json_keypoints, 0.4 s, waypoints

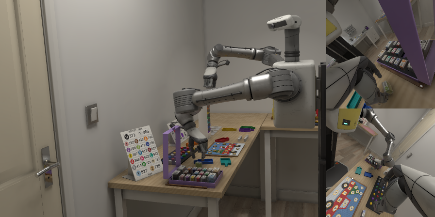R 524 -392 344, 0 1 -100, 7 100 1, 29, tips 13 19 134, 16 82 136, 7 47 80, -11 43 71. L 503 17 62, 0 0 -100, 89 -45 0, 29, tips 13 -19 134, 17 -82 136, 7 -47 80, -11 -43 71. Base. Camera -30 1755 609, 37 -91 -16, -93 -37 -6
{"right": {"points": [523.2, -393.1, 464.4, 521.9, -416.5, 344.2, 525.5, -367.6, 344.7], "thumb": [13.4, 19.2, 134.0], "index": [16.2, 82.1, 135.7], "middle": [6.9, 46.7, 79.9], "ring": [-10.7, 43.3, 71.2]}, "left": {"points": [503.2, 16.9, 182.0, 525.2, 6.2, 61.9, 481.2, 28.5, 62.0], "thumb": [13.4, -19.2, 134.0], "index": [16.7, -82.4, 135.5], "middle": [6.6, -47.2, 80.2], "ring": [-10.7, -43.3, 71.4]}, "base": [0.0, 0.0, 0.000]}

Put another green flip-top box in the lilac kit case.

{"right": {"points": [523.4, -392.6, 465.2, 522.1, -415.9, 344.9, 525.7, -367.1, 345.4], "thumb": [13.5, 19.3, 134.0], "index": [16.3, 82.5, 135.7], "middle": [6.9, 46.7, 79.6], "ring": [-10.7, 43.3, 71.4]}, "left": {"points": [501.5, 17.6, 154.6, 523.4, 7.3, 34.5, 479.3, 29.1, 34.7], "thumb": [14.0, -19.5, 134.1], "middle": [6.5, -47.3, 80.3], "ring": [-10.7, -43.2, 71.4]}, "base": [0.2, 0.1, 0.000]}
